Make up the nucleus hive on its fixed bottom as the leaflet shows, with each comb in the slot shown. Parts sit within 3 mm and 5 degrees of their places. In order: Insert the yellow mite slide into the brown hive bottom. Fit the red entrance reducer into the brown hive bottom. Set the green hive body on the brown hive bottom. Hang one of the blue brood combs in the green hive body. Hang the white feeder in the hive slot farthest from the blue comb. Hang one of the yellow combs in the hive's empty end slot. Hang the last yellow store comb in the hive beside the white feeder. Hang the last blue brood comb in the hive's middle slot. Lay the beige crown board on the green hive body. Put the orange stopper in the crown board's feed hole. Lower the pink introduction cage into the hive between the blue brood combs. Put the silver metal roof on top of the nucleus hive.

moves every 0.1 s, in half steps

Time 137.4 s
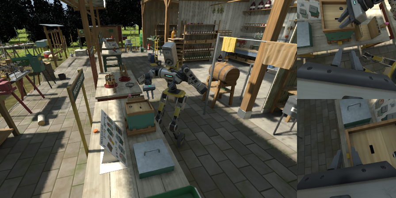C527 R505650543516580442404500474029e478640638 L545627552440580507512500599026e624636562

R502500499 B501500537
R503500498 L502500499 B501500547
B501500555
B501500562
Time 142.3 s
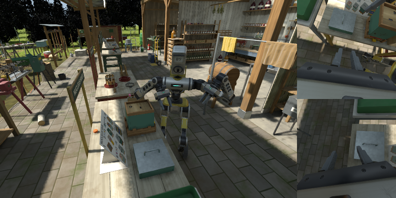C527 R529633476531579447414500449063e475637545 L594627480442580485474500597026e664635519

R408466544500510500500e450500538
R405468544498510501500e451500543
R404472542498512501500e448490549
R403476540500512500500e444478558
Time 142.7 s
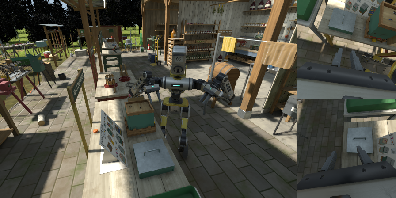C527 R509626486527578443410499456063e463636555 L594627480442580485474500597026e665635519

R402478538500512500500e447484563
R400480535500514500500
R400484535498514501500
R398490532498514501500
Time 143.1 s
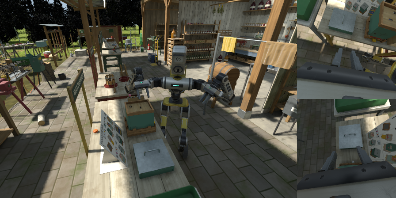C527 R487622494521578440406499465063e453634568 L594627480442580485474500597026e664635519

R396492533498514501500
R395494531500516500500
R396496528500516500500
R395500526498516501500
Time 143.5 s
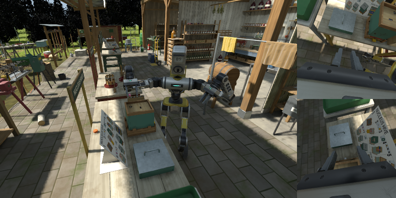C527 R464620501514577438403498476063e447634580 L594627480442580485474500597026e664635519

R395504526498516501500
R394508525498518501500
R393512523498520501500
R393516523498520501500
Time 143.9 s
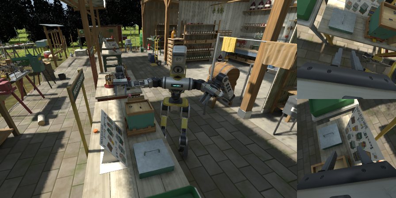C527 R440622507505576436401498489063e444634590 L594627480442580485474500597026e664635519

R395520522498518501500
R395524519497520502500
R397528518497522502500
R397534518497522499500
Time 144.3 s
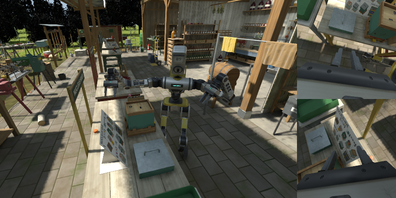C527 R417627511495575434400497505063e443634596 L594627480442580485474500597026e664635519

R399540517497522499500
R401544516498522501500
R403548517498524501500
R409556514497524502500
